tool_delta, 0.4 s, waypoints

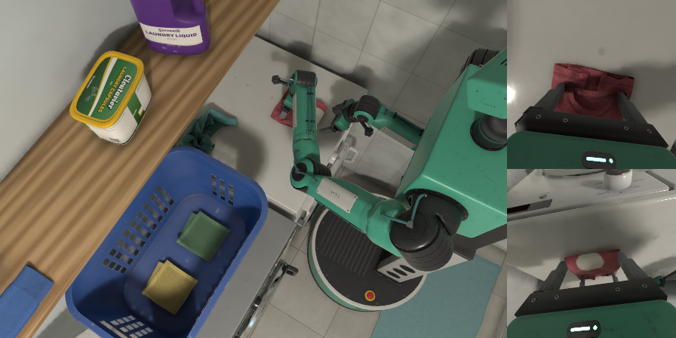R 263 1348 725, -44 86 27, -51 1 -86, 98. L 116 1382 810, -18 98 12, 50 -2 86, 102. Base. Camera 1403, -2 93 36, 100 2 0

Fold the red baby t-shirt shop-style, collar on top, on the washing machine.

R595503440501479500500 L494500500500500500500 B500500500
